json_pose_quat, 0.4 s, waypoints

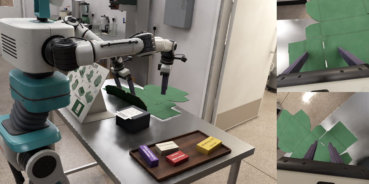R 664 -169 103, 14 13 -98, -81 -55 -19, 46. L 621 103 19, 38 -1 -93, -2 -100 0, 128. Base. Camera -368 -1053 573, 65 68 -34, 74 -67 7
{"right": {"position": [0.664, -0.169, 0.103], "rotation": [0.090, -0.881, 0.464, -0.033], "gripper": 0.046}, "left": {"position": [0.621, 0.103, 0.019], "rotation": [0.002, 0.981, -0.008, 0.193], "gripper": 0.128}, "base": [0.000, 0.000, 0.000]}

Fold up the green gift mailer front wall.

{"right": {"position": [0.666, -0.170, 0.102], "rotation": [0.084, -0.892, 0.441, -0.047]}, "left": {"position": [0.615, 0.114, 0.010], "rotation": [0.000, 0.983, -0.005, 0.181]}}
